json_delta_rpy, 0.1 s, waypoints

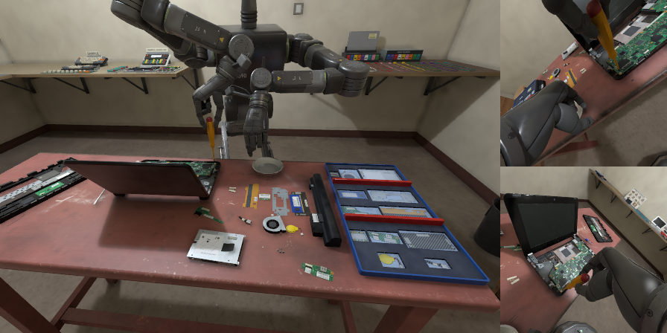R 458 -189 151, 11 -4 -99, 13 -99 6, 8, tips 15 29 124, 16 60 126, 7 45 63, -10 43 56, -22 41 51. L 450 -63 43, 0 0 -100, -94 33 0, 9, tips 15 -30 125, 15 -64 126, 6 -43 75, -10 -40 66, -21 -39 60. Base. Camera 1098 -164 399, -83 12 -54, 16 99 -2

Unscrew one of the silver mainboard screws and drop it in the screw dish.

{"right": {"position": {"x": -1.0, "y": 0.4, "z": -4.2}, "rotation": {"roll": -0.2, "pitch": 0.1, "yaw": 0.5}, "grip": 0.00, "thumb": {"thumb_x": 0.6, "thumb_y": 9.7, "thumb_z": -2.3}, "index": {"index_x": 1.5, "index_y": -10.4, "index_z": -3.1}, "middle": {"middle_x": -0.1, "middle_y": 0.1, "middle_z": 0.4}, "ring": {"ring_x": -0.2, "ring_y": -0.7, "ring_z": 0.6}, "little": {"little_x": 0.4, "little_y": 0.0, "little_z": 0.0}}, "left": {"position": {"x": 0.0, "y": -0.5, "z": -0.1}, "rotation": {"roll": -0.4, "pitch": 0.3, "yaw": -0.3}, "thumb": {"thumb_x": 0.0, "thumb_y": 0.5, "thumb_z": -0.4}, "index": {"index_x": 0.7, "index_y": -0.2, "index_z": 0.0}, "middle": {"middle_x": -0.2, "middle_y": -0.1, "middle_z": -0.5}, "ring": {"ring_x": -0.1, "ring_y": 0.7, "ring_z": -0.5}, "little": {"little_x": -0.4, "little_y": 0.1, "little_z": -1.7}}, "base": {"forward": 0.1, "left": 0.4, "turn_left": 0.0}}
